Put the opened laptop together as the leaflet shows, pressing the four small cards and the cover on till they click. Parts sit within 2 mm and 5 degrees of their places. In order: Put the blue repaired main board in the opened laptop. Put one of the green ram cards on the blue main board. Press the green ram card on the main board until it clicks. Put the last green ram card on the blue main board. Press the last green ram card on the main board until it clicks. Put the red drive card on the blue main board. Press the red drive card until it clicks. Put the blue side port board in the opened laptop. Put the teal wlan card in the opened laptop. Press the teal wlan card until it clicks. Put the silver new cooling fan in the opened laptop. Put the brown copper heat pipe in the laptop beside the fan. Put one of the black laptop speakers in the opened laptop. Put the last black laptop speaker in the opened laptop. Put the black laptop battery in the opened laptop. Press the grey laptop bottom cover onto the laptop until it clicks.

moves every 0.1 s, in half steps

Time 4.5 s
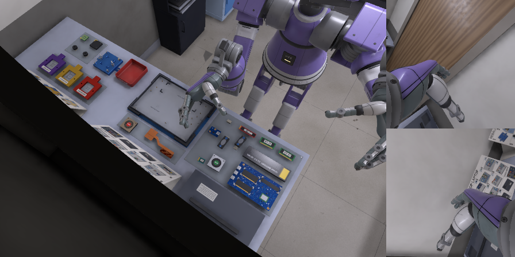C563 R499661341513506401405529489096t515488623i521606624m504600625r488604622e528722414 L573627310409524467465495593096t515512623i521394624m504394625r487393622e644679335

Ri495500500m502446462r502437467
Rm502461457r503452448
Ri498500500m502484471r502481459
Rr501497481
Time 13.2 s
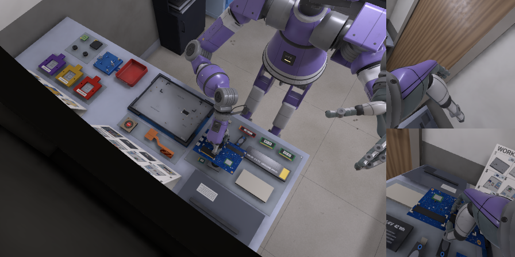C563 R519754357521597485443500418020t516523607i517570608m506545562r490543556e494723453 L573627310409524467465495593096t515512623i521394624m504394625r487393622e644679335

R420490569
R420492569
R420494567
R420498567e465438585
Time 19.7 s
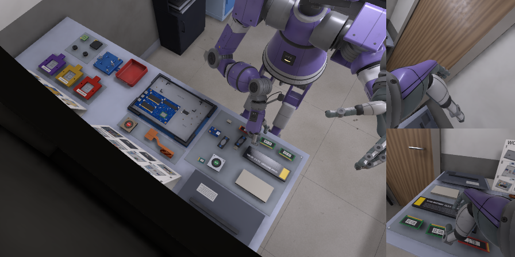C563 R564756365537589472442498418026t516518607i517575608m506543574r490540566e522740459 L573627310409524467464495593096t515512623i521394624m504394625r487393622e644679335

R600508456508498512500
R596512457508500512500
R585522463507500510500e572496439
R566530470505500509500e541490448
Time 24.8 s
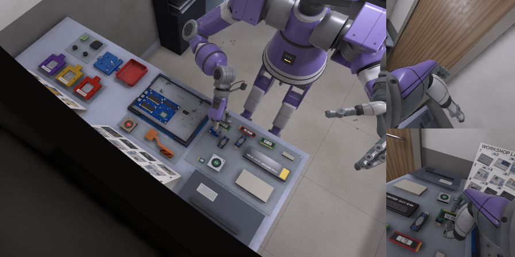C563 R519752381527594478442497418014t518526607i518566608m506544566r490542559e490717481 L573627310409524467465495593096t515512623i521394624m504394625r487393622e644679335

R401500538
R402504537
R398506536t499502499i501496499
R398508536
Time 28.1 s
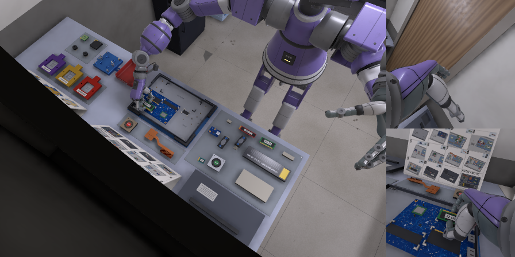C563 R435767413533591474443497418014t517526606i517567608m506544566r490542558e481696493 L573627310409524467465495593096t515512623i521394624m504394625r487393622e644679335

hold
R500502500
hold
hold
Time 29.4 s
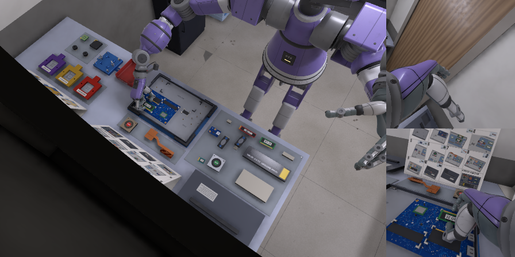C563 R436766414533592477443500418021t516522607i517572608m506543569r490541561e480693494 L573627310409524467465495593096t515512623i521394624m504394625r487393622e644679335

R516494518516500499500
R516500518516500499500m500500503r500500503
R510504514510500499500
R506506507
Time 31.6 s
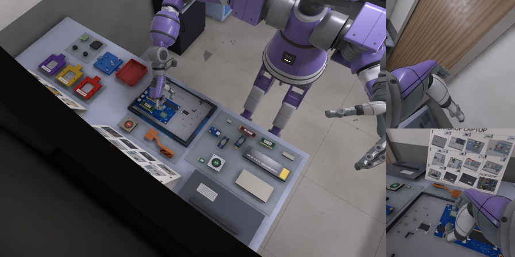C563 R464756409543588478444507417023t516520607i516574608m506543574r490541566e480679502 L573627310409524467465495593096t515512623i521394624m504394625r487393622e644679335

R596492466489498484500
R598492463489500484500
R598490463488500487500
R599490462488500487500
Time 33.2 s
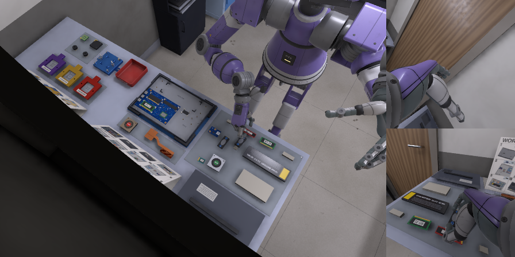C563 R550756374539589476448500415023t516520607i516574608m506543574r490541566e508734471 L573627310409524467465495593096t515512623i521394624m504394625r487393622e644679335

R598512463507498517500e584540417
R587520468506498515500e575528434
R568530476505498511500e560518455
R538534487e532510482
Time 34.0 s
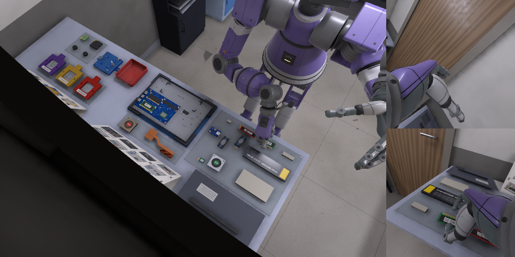C563 R570765366529594481449498414023t516520607i516574608m506543574r490541566e525741456 L573627310409524467465495593096t515512623i521394624m504394625r487393622e644679335

hold
hold
hold
R500504500
R500508500
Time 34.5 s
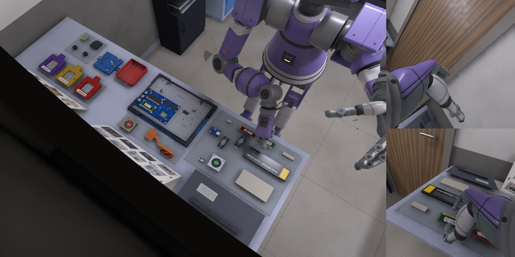C563 R570765366529594481449498414023t516520607i516574608m506543574r490541566e525741456 L573627310409524467465495593096t515512623i521394624m504394625r487393622e644679334

R500516500
R500520500501502502500
R500518500
R500510500
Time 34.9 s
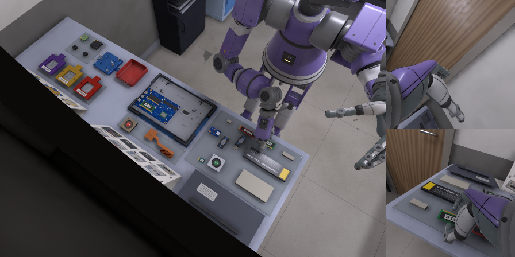C563 R570769367528594481449498414023t516520607i516574608m506543574r490541566e526741457 L573627310409524467465495593096t515512623i521394624m504394625r487393622e644679334

R500506500
hold
hold
hold
Rt501504500i501495500
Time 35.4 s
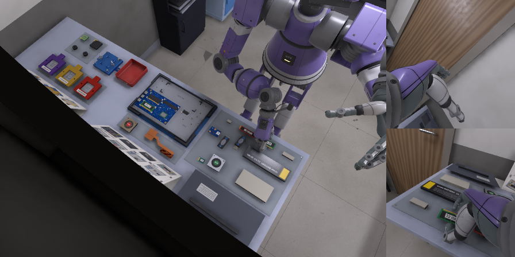C563 R570770366528594481449498414023t516520607i516573608m506543574r490541566e526742457 L573627310409524467465495593096t515512623i521394624m504394625r487393622e644679334

hold
Rt501504500i501495500
Rt500503500i500495500
Rt500502500i500495500
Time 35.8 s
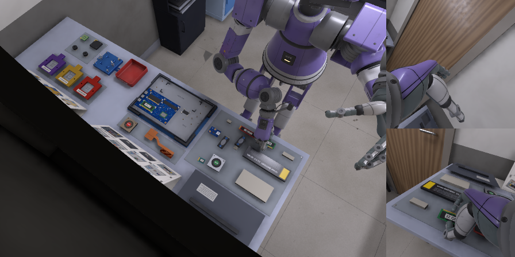C563 R570770366528594481449498414015t517525607i517567608m506543574r490541566e526742457 L573627310409524467465495593096t515512623i521394624m504394625r487393622e644679334

Rt500502500i500495500
Rt500500499i500499499
Rt500502498i501497498m500500498r500500498
Rm500500497r500500497
Rt501504499i501495499m500500497r500500497
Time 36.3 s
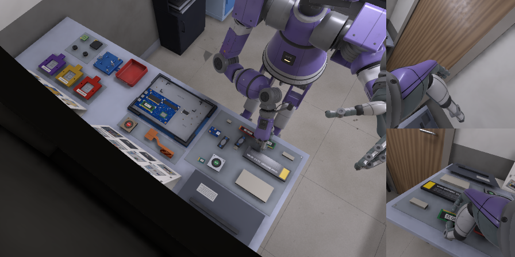C563 R570770366528594481449498414014t517525606i518566608m506543572r490541564e526742457 L573627310409524467465495593096t515512623i521394624m504394625r487393622e644679334

Rt500505499i500494498m500500497r500500497
Rt500503499i500495499m500500497r500500497
Rt500502499i501496499m500500497r500500497
R500494500m500500497r500501498
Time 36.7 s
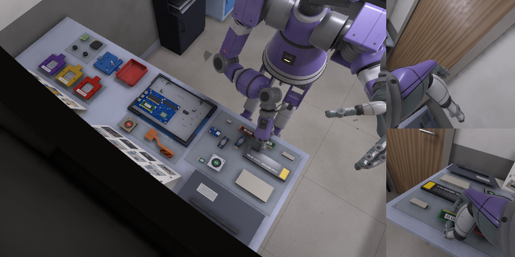C563 R570770366528594481449498414014t517526607i517566608m506543569r490541560e526742457 L573627310409524467465495593096t515512623i521394624m504394625r487393622e644679334

R500482500m500501498
R492464502i500496498
R478446509
R452446520e459486510
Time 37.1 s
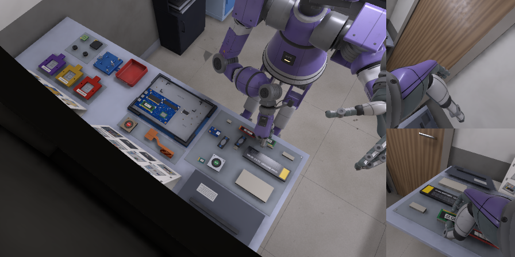C563 R568762367528594481448498414014t518526607i517566608m506544566r490542559e525741457 L573627310409524467465495593096t515512623i521394624m504394625r487393622e644679334

R426462532500502500500e435478534
R407478540t499503498i501495498e424472554
R404486541500502500500t499504498i501494498m500500499r500501499e425466564
R404488541498502501500t499502498i501496498e427456569
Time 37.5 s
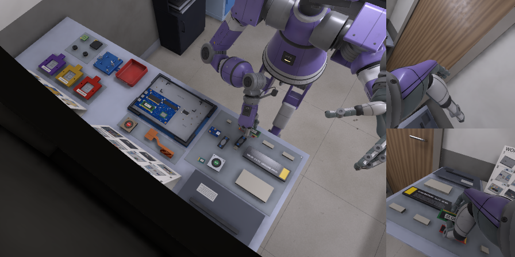C563 R549756376528594480447498415014t517526607i517566608m506544566r490542559e510735467 L573627310409524467465495593096t515512623i521394624m504394625r487393622e644679335

R404490543e428446573
R404490543500502500500i501495498r500499500e432438572
R404490541m500500501r500499501e435428571
R406490540500502500500e443420569
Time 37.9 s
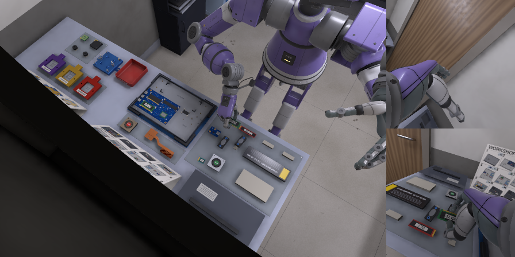C563 R531754384528594479446497416014t517526607i518566608m506544566r490542558e495721483 L573627310409524467465495593096t515512623i521394624m504394625r487393622e644679335

R402490541e447408570
R404494541498502501500e455402565
R404496541499504502500
R404500541
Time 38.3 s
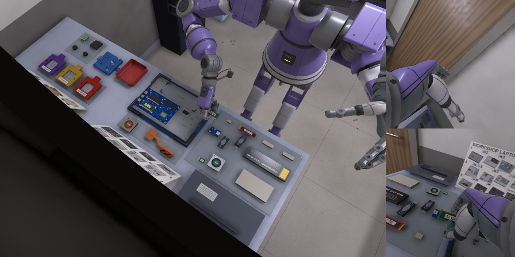C563 R507752395526594478445496417014t517526607i518566608m506544567r490542559e485700498 L573627310409524467465495593096t515512623i521394624m504394625r487393622e644679335

R404504541500502500500
R402508541
R402510541498502501500r500500499
R406510540t500503499i501494498m500500499
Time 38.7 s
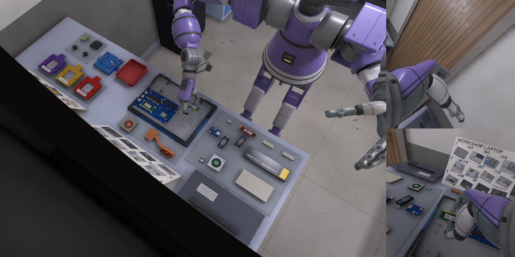C563 R486754404526594477444496417014t517526607i518566608m506544567r490542559e481680504 L573627310409524467465495593096t515512623i521394624m504394625r487393622e644679335

R402510543500502500500i501493497m500500498r500501498
R413510538500504500500t500504498m500500497
R426508532t500505498i501493497r500501498
R435508527i501492496m500501498
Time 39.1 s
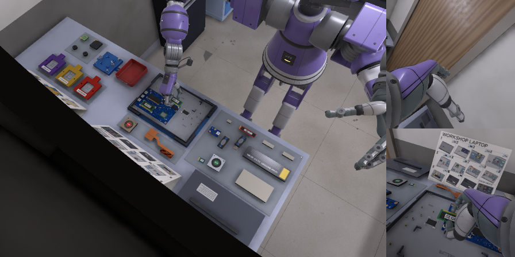C563 R467755413526594476442495418014t517526607i518566608m506544564r490543557e480670505 L573627310409524467465495593096t515512623i521394624m504394625r487393622e644679335

R437508527501502502500
R439508526
R442508523i501493497
R444508523t499504498i501494498
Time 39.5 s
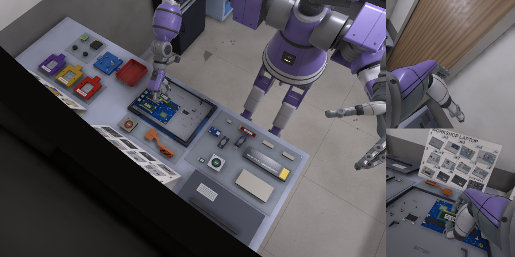C563 R454757418525594477442495419015t518526607i517566608m506545563r490543556e480671505 L573627310409524467465495593096t515512623i521394624m504394625r487393622e644679335

R439518526498502501500t499503498i501495498
R441530528t499504498i501494498
R463532517t500505497i501493497
R489526505
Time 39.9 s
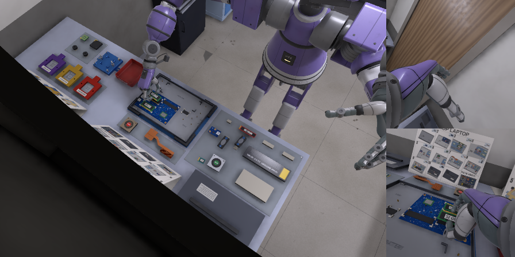C563 R443763424525594475441494419015t517526607i517566608m506545563r490543556e481678504 L573627310409524467465495593096t515512623i521394624m504394625r487393622e644679335

R500516500
Rt499502498i501495498
Ri501496498m500499502r500500501
Rm500499503r500499502
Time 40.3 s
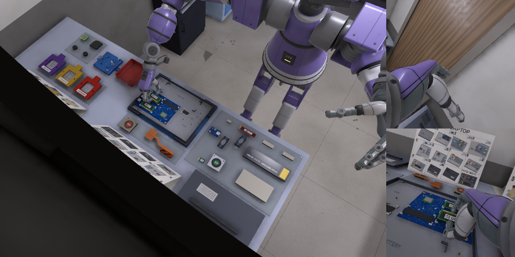C563 R443765423524594475441494419015t517526607i517566608m506545563r490543556e481680504 L573627310409524467465495593096t515512623i521394624m504394625r487393622e644679335

Rm500499503
Rt500501499r500499502
hold
hold
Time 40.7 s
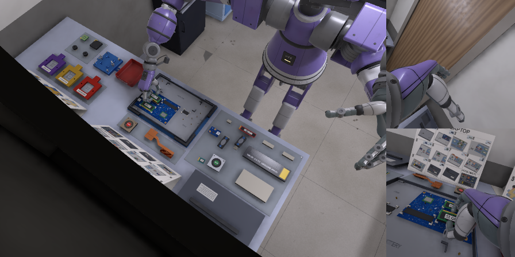C563 R443765424524594476441494419014t517526607i518566608m506544566r490542559e481680504 L573627310409524467465495593096t515512623i521394624m504394625r487393622e644679335

R498502501499498498500
R498502501499498496500
R500502500500498494500
hold
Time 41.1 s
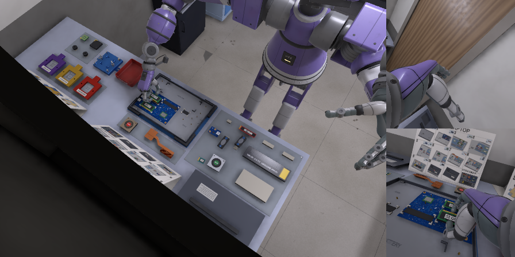C563 R443765424527593476442496419014t517526607i518566608m506544566r490542559e481682504 L573627310409524467465495593096t515512623i521394624m504394625r487393622e644679335

R500500500499498496500
R500502500498498494500
R500504500498498494500
R498508499499498496500
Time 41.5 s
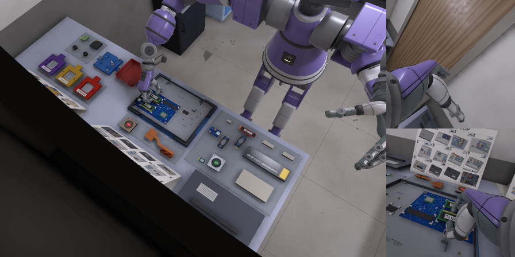C563 R443765424531592475443497418014t517526607i518566608m506544566r490542559e482684503 L573627310409524467465495593096t515512623i521394624m504394625r487393622e644679335

R498512499499498498500
R500512500
R501508502
hold
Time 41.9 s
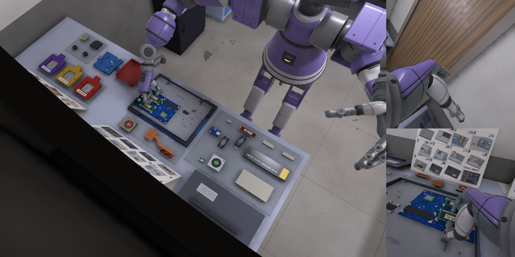C563 R442768424532591475444497417014t517526607i518566608m506544566r490542559e482687503 L573627310409524467465495593096t515512623i521394624m504394625r487393622e644679335

hold
hold
hold
hold
hold
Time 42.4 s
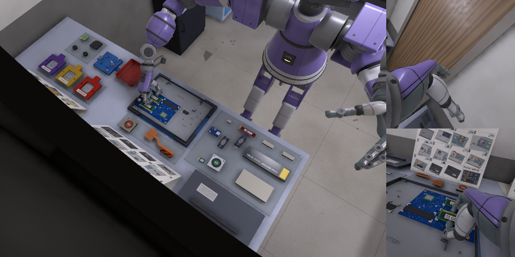C563 R442768424532591475444497417014t517525607i518566608m506544566r490542559e482687503 L573627310409524467465495593096t515512623i521394624m504394625r487393622e644679335

hold
Ri500498499
R501498502t500501500i500499500
Rt500499500i500501500
R500496500t500498500i500502500
R500492500t500496500i500503500
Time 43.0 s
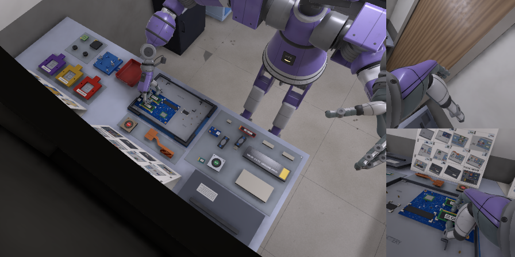C563 R443767424532591475444497417016t517525607i518567608m506544566r490542559e482686503 L573627310409524467465495593096t515512623i521394624m504394625r487393622e644679335

R503490503502500499500t499496500i499505500m500500502r500499502
R507490510508500498500m500499505r500499504
R513492517512500499500m500500506r500499505
R516496518515500500500m500500505r500500504
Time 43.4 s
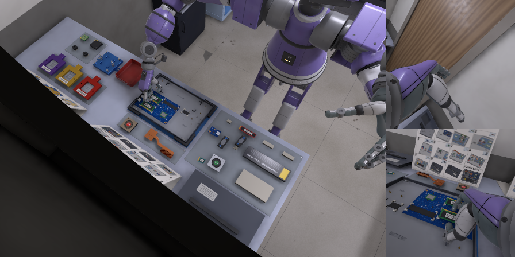C563 R444765426533592480444502418022t516521607i517572608m506543571r490540563e481681504 L573627310409524467465495593096t515512623i521394624m504394625r487393622e644679335

R516500518515500500500r500500503
R510502514510500499500m500500502
R506508507
R502512501502500499500
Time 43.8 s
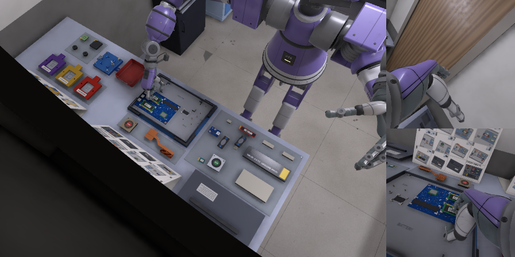C563 R447766429533593487443508418022t516521607i517572608m506544574r490540566e481678504 L573627310409524467465495593096t515512623i521394624m504394625r487393622e644679335

R500512500
R501514502
R501516502
R503514503i499502502
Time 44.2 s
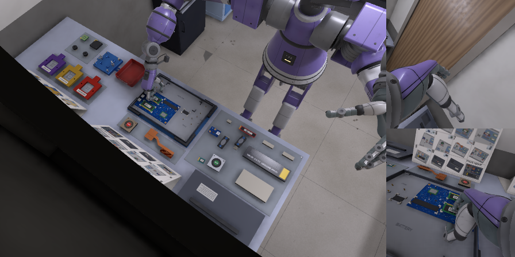C563 R447767429533594486443508418021t516521607i517571606m506544574r490540566e481679504 L573627310409524467465495593096t515512623i521394624m504394625r487393622e644679335

hold
Ri499504503
hold
R504510505t500503500i499500503
R504500505t500502499i499500501
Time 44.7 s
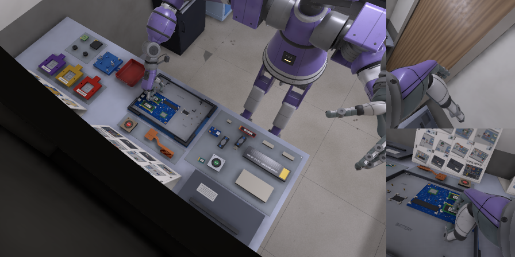C563 R447767429532594486443507418020t516522607i517571607m506544574r490540566e481679504 L573627310409524467465495593096t515512623i521394624m504394625r487393622e644679335

R505486503t500505499i500497501m500500498r500500498
R519464494499500496500t501506498i501494498m500500497r500500497
R539448482496500493500t501506499m500500497r500500497
R564456471490500488500t500498501i499502501m500500502r500500502
